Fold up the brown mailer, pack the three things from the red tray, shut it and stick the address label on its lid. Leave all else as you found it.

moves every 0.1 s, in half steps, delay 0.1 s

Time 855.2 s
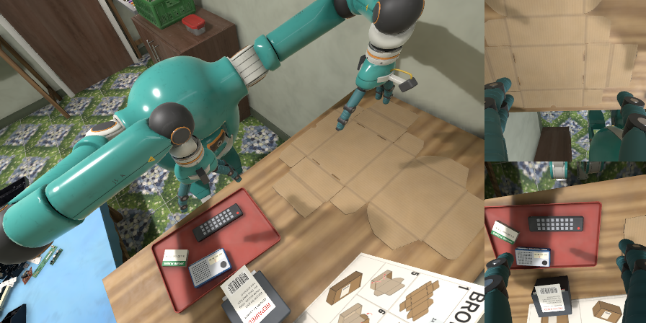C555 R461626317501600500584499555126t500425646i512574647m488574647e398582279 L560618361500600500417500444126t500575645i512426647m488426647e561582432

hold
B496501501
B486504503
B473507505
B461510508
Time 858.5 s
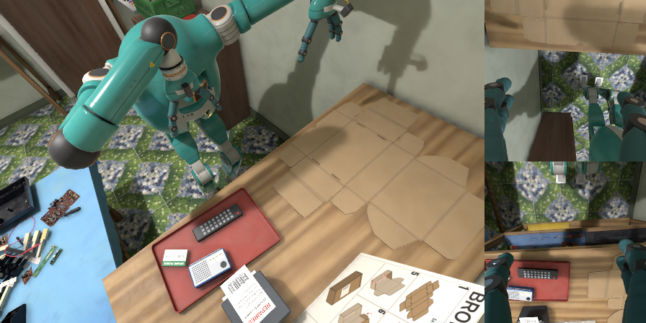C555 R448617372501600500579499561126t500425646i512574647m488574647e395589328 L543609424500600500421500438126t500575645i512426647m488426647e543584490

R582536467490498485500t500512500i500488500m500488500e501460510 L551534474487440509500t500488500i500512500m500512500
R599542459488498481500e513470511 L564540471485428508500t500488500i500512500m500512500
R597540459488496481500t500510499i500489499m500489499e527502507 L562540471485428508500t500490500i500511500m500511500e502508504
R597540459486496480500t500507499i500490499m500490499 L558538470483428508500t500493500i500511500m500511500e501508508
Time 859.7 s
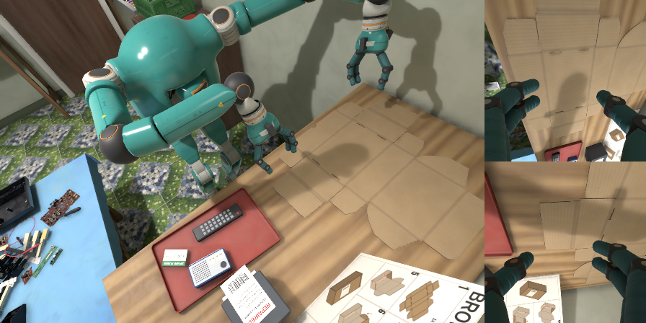C555 R511643346540588476572486568069t500454645i512540646m488540646e418599336 L581634404504594465564471429069t500546646i512460647m488460647e546593489

R599542459486496478500t500503500i500495500m500495500 L562540469481434526500t500501500i500503500m500503500
R599542461486496478500t500502500i500499500m500499500 L562540469479436530500t500492499i500510499m500510499
R599544461486496480500t500506500i500496500m500496500 L560540470479436530500t500498500i500501500m500501500
R599542461486496480500t500515498i500490499m500490499 L560540470481436530500t500488498i500507499m500507499
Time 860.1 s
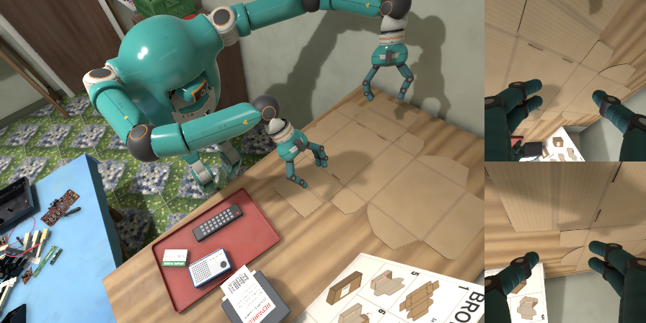C555 R530651337551580470568483571062t500458646i512537647m488537647e425606341 L593642397504589455592480467058t500541646i512466647m488466647e547598484

R591540464488498481500t500502500i500501500m500501500 L560540468481438530500t500499500i500496500m500496500
R557526476491498487500 L560542468478436532500t500501500m500496500
R519508492497500494500 L558542468479436530500
L558540468481438530500i500497500
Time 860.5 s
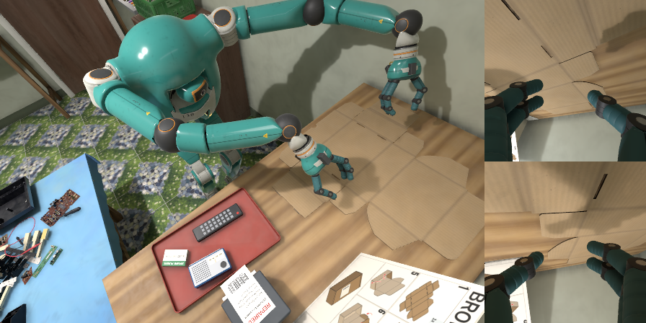C555 R546657331559573465566482573056t500463645i512536647m488536646e436613353 L607651390507583445598503517057t500538645i512464646m488464647e548605475

L553536472481442528500
L534522482488462517500
L513508495
L502498500
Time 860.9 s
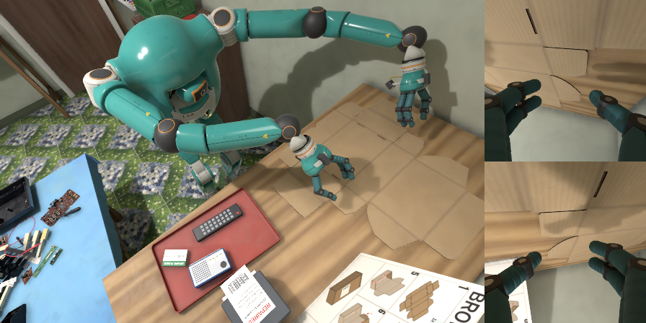C555 R546657331560572465566481573059t500461646i512537647m488537647e436613352 L616657385514578439585522548060t500539646i512462646m488462647e547611464

hold
R500508500 L498508498
R496546498e498516500 L494550495
R492580497 L489590493
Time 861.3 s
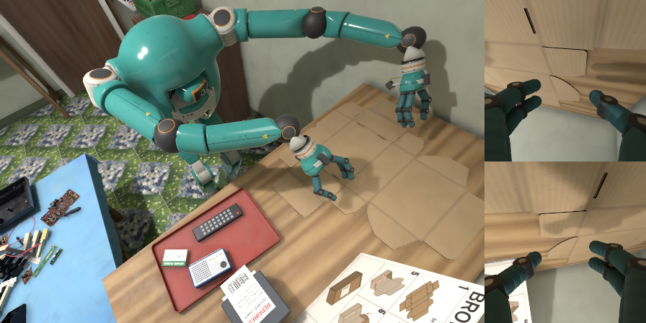C555 R546659331560572465566481573059t500461646i512538647m488538647e436613353 L616659385514578439585521548060t500539646i512462646m488462647e547611464

R496570500 L489578493
R500538504 L492544499
R498516514 L487518505
R497512524 L477516507
